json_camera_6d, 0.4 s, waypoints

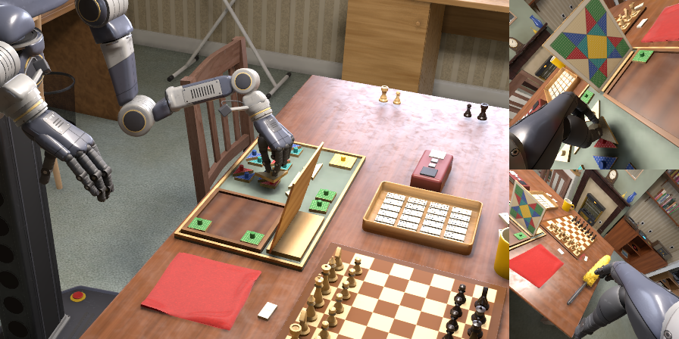R -307 23 1255, -2 86 51, 97 14 -20, 96, tips 15 -12 123, 21 106 124, 4 106 125, -13 107 122, -28 104 102. L 46 1 1877, -1 86 51, -72 -36 59, 1, tips 15 -35 125, 16 -57 126, 7 -44 65, -9 -41 59, -22 -41 53. Base. Camera 1024, 2 -86 -51
{"right": {"position": [-0.307, 0.023, 1.255], "rotation": [0.246, -0.489, 0.837, 0.969, 0.143, -0.202], "gripper": 0.096, "thumb": [0.015, -0.012, 0.123], "index": [0.021, 0.106, 0.124], "middle": [0.004, 0.106, 0.125], "ring": [-0.013, 0.107, 0.122], "little": [-0.028, 0.104, 0.102]}, "left": {"position": [0.046, 0.001, 1.877], "rotation": [-0.695, 0.356, -0.625, -0.719, -0.361, 0.594], "gripper": 0.001, "thumb": [0.015, -0.035, 0.125], "index": [0.016, -0.057, 0.126], "middle": [0.007, -0.044, 0.065], "ring": [-0.009, -0.041, 0.059], "little": [-0.022, -0.041, 0.053]}, "base": [0.000, 0.000, 0.000]}

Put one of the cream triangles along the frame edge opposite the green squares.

{"right": {"position": [-0.307, 0.023, 1.255], "rotation": [0.246, -0.489, 0.837, 0.969, 0.143, -0.202], "gripper": 0.096, "thumb": [0.015, -0.012, 0.123], "index": [0.021, 0.106, 0.124], "middle": [0.004, 0.106, 0.125], "ring": [-0.013, 0.107, 0.122], "little": [-0.028, 0.104, 0.102]}, "left": {"position": [0.006, 0.026, 1.833], "rotation": [-0.874, 0.230, -0.428, -0.486, -0.451, 0.749], "gripper": 0.000, "thumb": [0.015, -0.043, 0.123], "index": [0.017, -0.049, 0.124], "middle": [0.007, -0.044, 0.065], "ring": [-0.010, -0.041, 0.058], "little": [-0.021, -0.041, 0.053]}, "base": [0.000, 0.000, 0.000]}
